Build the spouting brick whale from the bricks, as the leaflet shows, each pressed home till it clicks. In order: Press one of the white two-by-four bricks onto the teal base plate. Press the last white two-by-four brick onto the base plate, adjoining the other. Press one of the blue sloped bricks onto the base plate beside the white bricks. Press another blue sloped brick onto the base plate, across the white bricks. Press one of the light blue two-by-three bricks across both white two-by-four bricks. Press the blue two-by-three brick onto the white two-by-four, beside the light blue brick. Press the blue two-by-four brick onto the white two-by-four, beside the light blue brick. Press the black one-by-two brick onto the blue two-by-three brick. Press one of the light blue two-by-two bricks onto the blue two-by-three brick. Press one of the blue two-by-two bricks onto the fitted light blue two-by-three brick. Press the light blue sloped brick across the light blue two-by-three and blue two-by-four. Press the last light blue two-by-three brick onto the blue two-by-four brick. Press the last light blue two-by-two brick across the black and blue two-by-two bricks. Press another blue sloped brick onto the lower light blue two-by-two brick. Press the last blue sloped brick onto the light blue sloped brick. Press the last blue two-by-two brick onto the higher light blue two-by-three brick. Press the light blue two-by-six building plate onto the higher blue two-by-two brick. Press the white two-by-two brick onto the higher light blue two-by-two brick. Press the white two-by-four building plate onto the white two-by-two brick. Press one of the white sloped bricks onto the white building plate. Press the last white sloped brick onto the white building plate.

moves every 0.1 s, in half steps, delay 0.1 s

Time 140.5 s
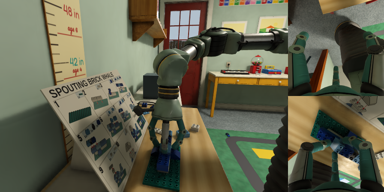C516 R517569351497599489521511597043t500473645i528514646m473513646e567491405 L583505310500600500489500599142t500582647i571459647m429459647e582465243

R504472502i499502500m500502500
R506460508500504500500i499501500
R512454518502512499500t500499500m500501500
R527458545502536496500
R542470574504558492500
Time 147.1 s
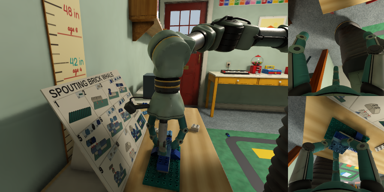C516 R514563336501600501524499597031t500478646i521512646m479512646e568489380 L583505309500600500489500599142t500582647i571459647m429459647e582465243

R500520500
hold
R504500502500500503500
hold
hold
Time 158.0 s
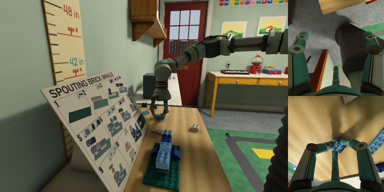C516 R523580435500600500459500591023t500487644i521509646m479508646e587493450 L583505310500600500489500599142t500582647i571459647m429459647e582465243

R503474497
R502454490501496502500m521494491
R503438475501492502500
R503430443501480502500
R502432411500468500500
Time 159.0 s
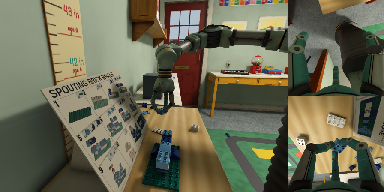C516 R523563406499600500429500570022t500487644i521509646m479508646e580481440 L583505310500600500489500599142t500582647i571459647m429459647e582465243

R501484344501442502500
R501488349501446502500i479494491m521494490
R503490358500450500500
R502494379500456500500
R503498402500464500500
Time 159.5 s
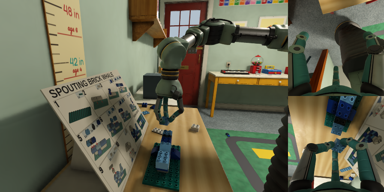C516 R523560374499600501407499537022t500488644i521509646m479508646e571479419 L583505310500600500489500599142t500582647i571459647m429459647e582465243

R504504435498476501500
R504506463498486501500t500506497i479494490
R503504485
hold
hold
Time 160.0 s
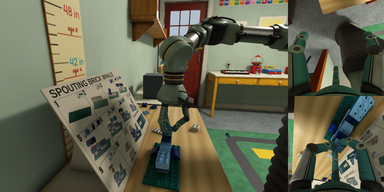C516 R523561362498600500403498522022t500488644i521509646m479508646e569480412 L583505310500600500489500599142t500582647i571459647m429459647e582465243

Rt500506498m522495490
hold
hold
hold
R503498503
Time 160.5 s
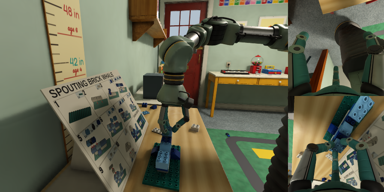C516 R523561362498600500403498522022t500488644i521509646m480509646e569480412 L583505310500600500489500599142t500582647i571459647m429459647e582465243

hold
R503498503
Ri479495491
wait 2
R503502500501502502500i478495490
R503506500
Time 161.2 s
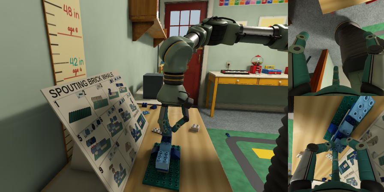C516 R523561363498600500403498523022t500488644i521509646m480509646e569481413 L583505310500600500489500599142t500582647i571459647m429459647e582465243

R503510500504502502500
R503510500t500505497
R503508500
R504506502
hold
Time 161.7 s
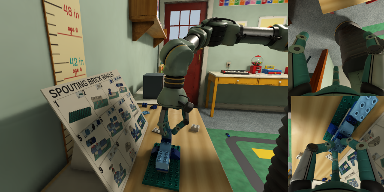C516 R523564363497600502403497523022t500488644i521509646m480509646e569482412 L583505310500600500489500599142t500582647i571459647m429459647e582465243

hold
R504504502498500501500
R504506502
R504510502
R504512502
R503514500
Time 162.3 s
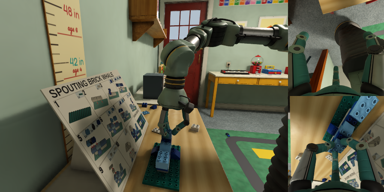C516 R523564363496600501403496523022t500488644i521509646m480509646e569482412 L583505310500600500489500599142t500582647i571459647m429459647e582465243

R501516502500498500500
hold
Rt500504498
R504510502
hold
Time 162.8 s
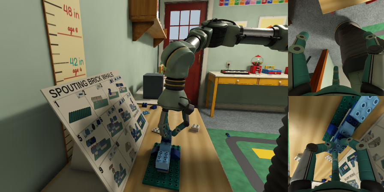C516 R523565363496600501403496523022t500488644i521509646m479508646e569483412 L583505310500600500489500599142t500582647i571459647m429459647e582465243

Rm523495490
Rt500503499i484495494m516494493
R504504502t500501499i494499498m506499498
R504498502t500499500i501500500m499500500
R504496502t500498500i502501500m498501500
Rt500497500i502502500m498502500
R503494500t500496500i503502500m497503500
Rt500487502i507507500m494506500
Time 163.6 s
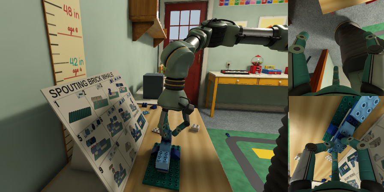C516 R523565363496600501403496523028t500485644i524510646m477510646e569482412 L583505310500600500489500599142t500582647i571459647m429459647e582465243

R503492500t500487502m496505500
R503490500t500489502i502504500
R503482500t500494501i499501500m500502500
R503470500
R503458500
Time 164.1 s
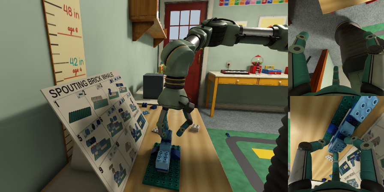C516 R523563363496600501403496523046t500470646i528516646m473515646e569481413 L583505310500600500489500599142t500582647i571459647m429459647e582465243

R503446500i499500500
R503436500499500498500
R503430500
R503442500498500494500
R501464502498500494500
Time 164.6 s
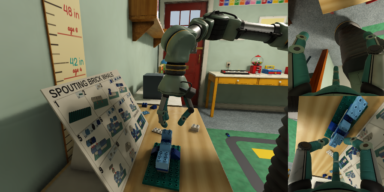C516 R523551363497600500403497523046t500470646i527516646m473515646e571473413 L583505310500600500489500599142t500582647i571459647m429459647e582465243

R501484502
R501494502500500497500
hold
R503498500
hold
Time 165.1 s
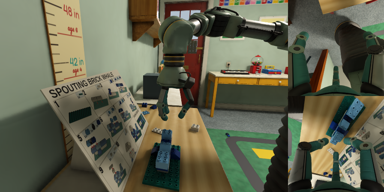C516 R523548363500600500403500523046t500470646i527516646m473515646e571472413 L583505310500600500489500599142t500582647i571459647m429459647e582465243

B500499501
B503494510
B509485526
B515475545
B520467558
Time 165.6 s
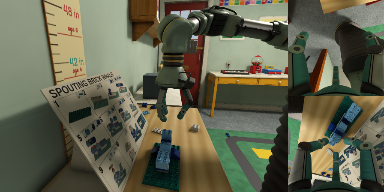C516 R519548358500600500401500516046t500470646i527516646m473515646e563473411 L583505308500600500482500598142t500582647i571459647m429459647e586465243

B523463566
B523463566
B520467560
B516474547
B510484530
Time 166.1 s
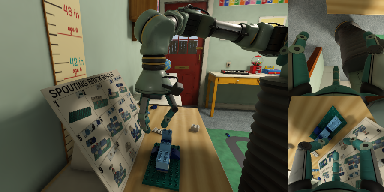C516 R506549343500600500400500495046t500470646i527516646m473515646e539472404 L578505309501600500462500593142t500582647i571459647m429459647e596465244

hold
hold
hold
R503496500
hold
